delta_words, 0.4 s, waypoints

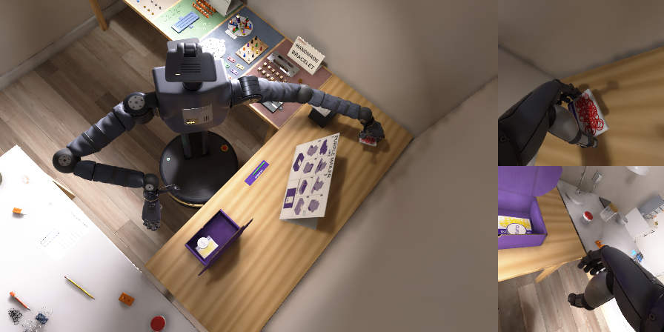R -245 1536 313, 1 100 0, -1 0 -100, 52, tips 14 13 125, 21 80 125, 3 80 125, -13 81 121, -28 83 109. L 802 1581 775, 3 100 4, -98 2 22, 87, tips 14 3 125, 20 -98 126, 4 -98 125, -13 -98 122, -28 -95 107. Base. Camera 1683, 10 93 35, 99 -10 0

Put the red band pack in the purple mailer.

R right 0 close 1t500500500i500500500m500500500r500501500l500501500 L left 145 up 32 away 32 tipnear 13 cw 5 tipleft 5 close 15t500491501i500506501m500502500r500500500l500500500 B500500500
